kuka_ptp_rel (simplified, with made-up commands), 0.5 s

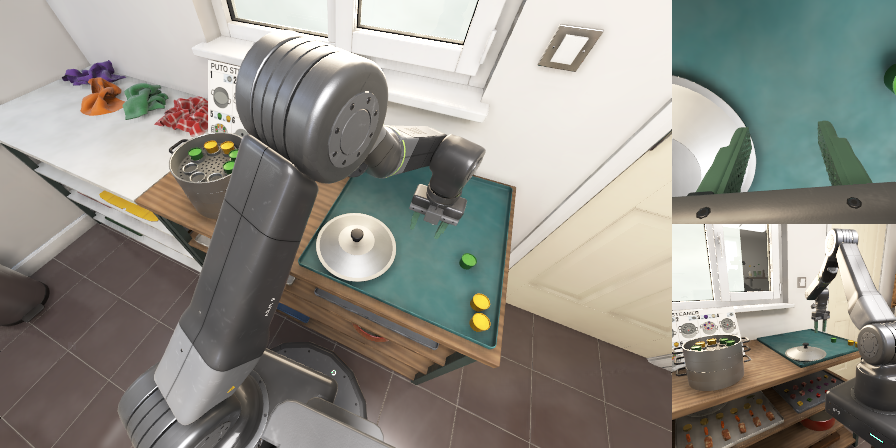R joints 112 48 68 0 64 -16, -220 -521 890, 0 0 -100, -99 10 0, 54. Torso joints 414. Base. Camera -146 -72 1446, 21 -55 -81, -93 -36 0

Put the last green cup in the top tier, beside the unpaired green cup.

PTP_REL {A1 9.00, A2 9.02, A3 -12.65, A4 -0.02, A5 3.59, A6 -9.00}
